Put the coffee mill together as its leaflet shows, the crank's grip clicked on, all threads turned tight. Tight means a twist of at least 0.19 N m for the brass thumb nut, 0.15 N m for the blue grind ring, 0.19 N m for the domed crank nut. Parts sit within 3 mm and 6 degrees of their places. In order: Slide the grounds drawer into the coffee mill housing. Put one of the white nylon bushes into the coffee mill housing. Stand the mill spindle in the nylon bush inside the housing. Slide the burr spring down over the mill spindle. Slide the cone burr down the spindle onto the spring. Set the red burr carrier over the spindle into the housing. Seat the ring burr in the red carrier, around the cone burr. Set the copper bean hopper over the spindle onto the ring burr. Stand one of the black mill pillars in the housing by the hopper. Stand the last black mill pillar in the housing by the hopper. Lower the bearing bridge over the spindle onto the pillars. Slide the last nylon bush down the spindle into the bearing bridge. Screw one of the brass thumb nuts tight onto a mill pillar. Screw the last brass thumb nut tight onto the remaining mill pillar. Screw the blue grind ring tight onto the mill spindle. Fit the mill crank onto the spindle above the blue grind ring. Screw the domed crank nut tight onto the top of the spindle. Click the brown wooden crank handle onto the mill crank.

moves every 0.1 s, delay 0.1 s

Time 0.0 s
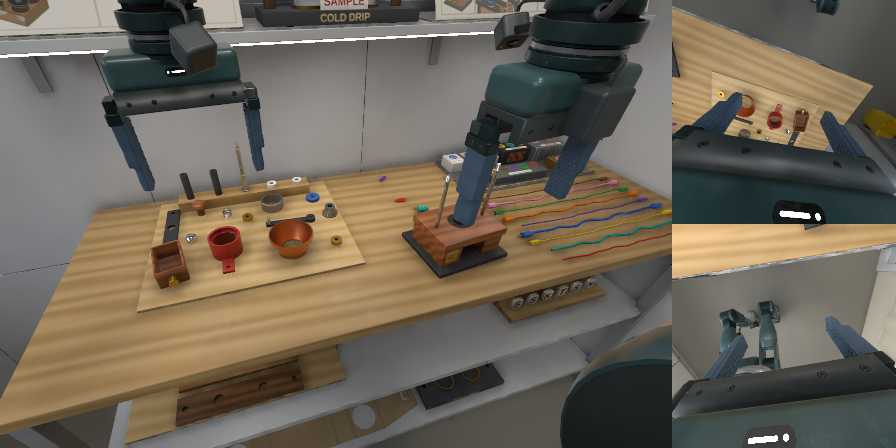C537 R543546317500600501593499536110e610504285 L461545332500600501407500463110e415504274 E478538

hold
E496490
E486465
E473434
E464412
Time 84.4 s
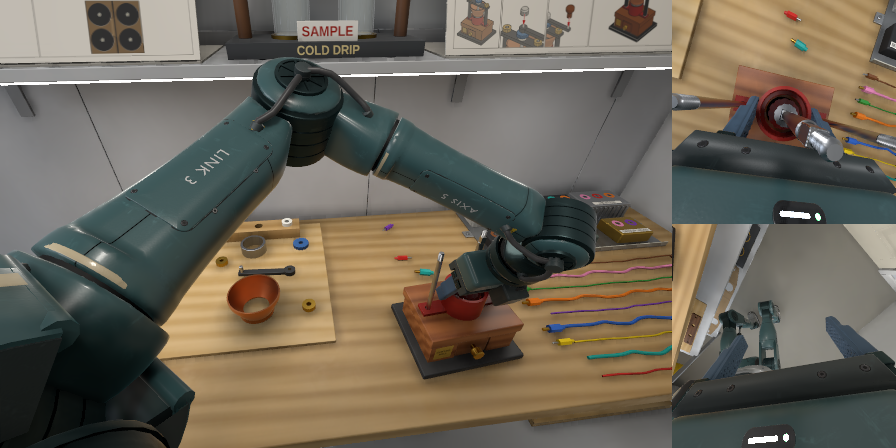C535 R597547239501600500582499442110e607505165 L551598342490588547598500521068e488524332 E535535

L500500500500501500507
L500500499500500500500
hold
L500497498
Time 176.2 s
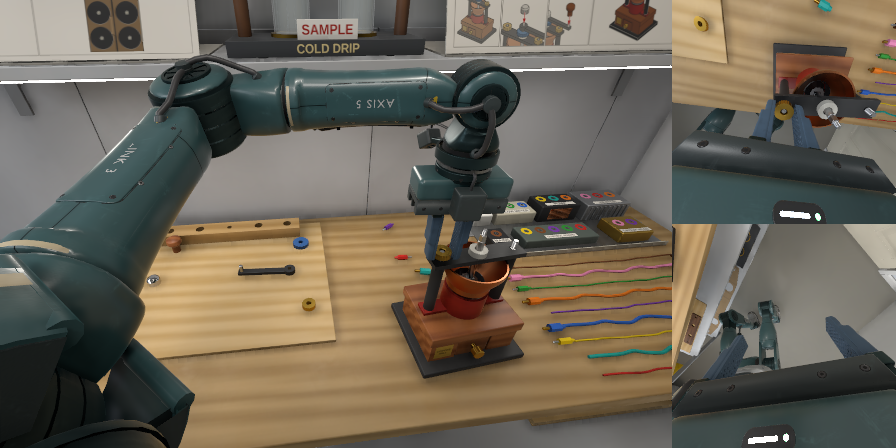C535 R597546239501600500582499442110e607505165 L537575337501600499599499483024e461526340 E535535

L500500500499555499500
L500500500499556499500
L500500500499555499500
L500500500499555499500
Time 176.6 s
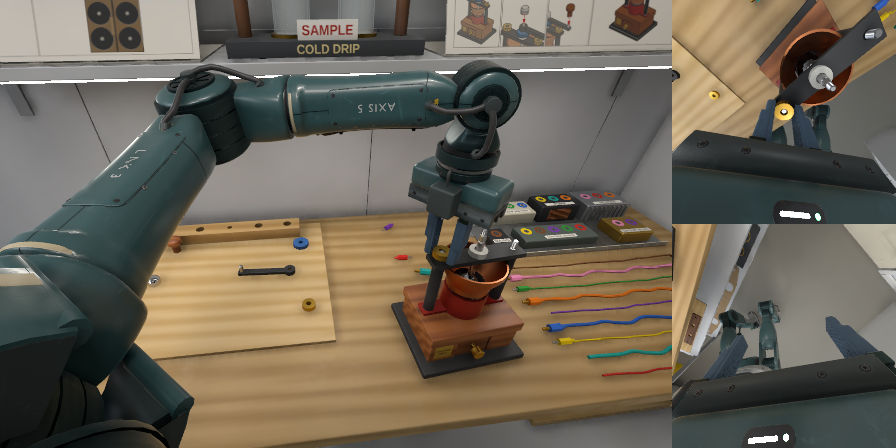C535 R597546239501600500582499442110e607505165 L537575337500600499563499422024e462528341 E535535

L500500500499555499500
L500500500499555500500e501501500
L500500500499556500500
L500500500499556500500
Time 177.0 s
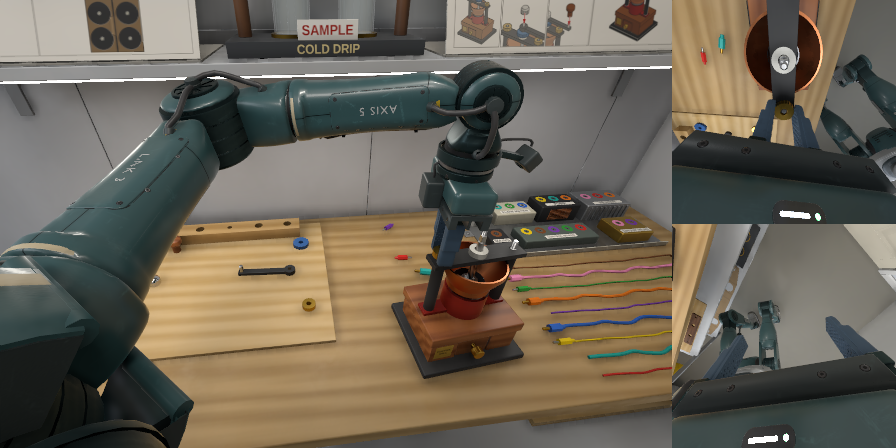C535 R597546239501600500582499442110e607505165 L537575337499600500487500401024e463530341 E535535

L500500500498555500500
L500500500498555500500
L500500500499555500500
L500500500499555500500
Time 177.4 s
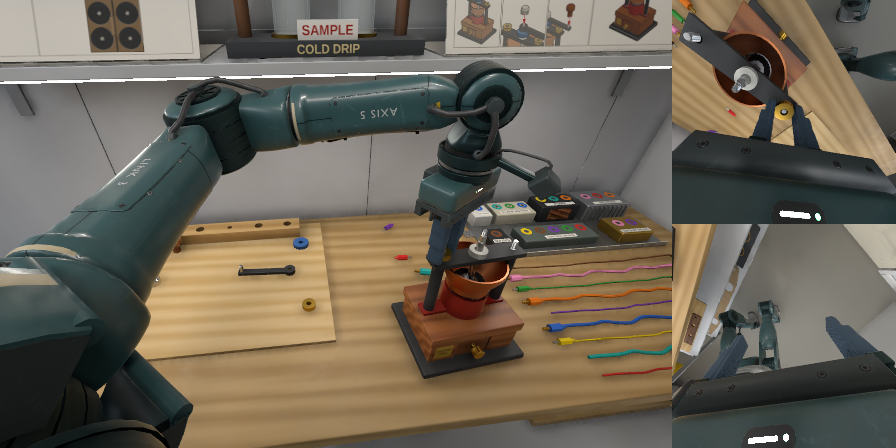C535 R597546239501600500582499442110e607505165 L537575337499600500418499442024e463532341 E535535

L500500500499555500500
L500500500500555500500e500501500
L500500501500556500500
L500500501499555500500
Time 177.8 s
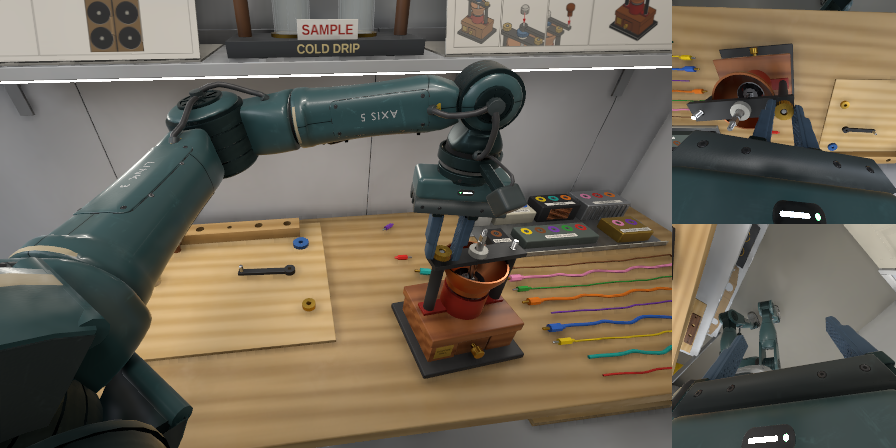C535 R597546239501600500582499442110e607505165 L537575337499600501402499520024e463533341 E535535

L500500501500555500500
L500500501500555500500
L500500501499555499500
L500500501499551499500e499499500
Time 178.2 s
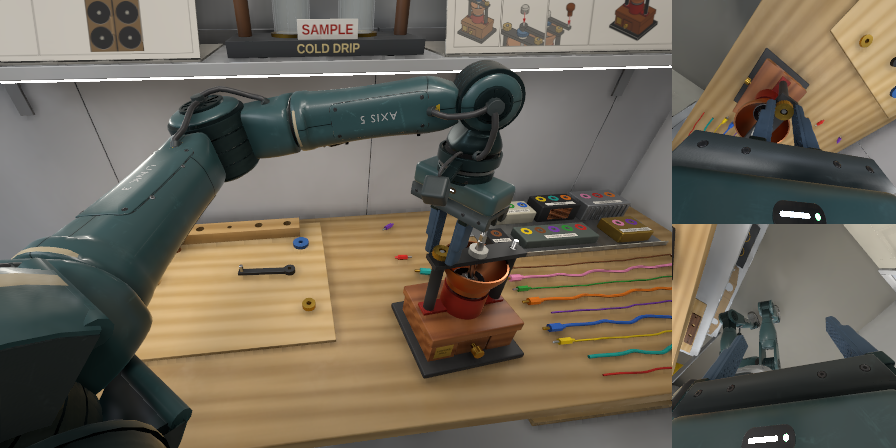C535 R597546239501600500582499442110e606505165 L537575337500600501448499585024e463534341 E535535

L500500501500532500500
L500500501500512500500
hold
hold
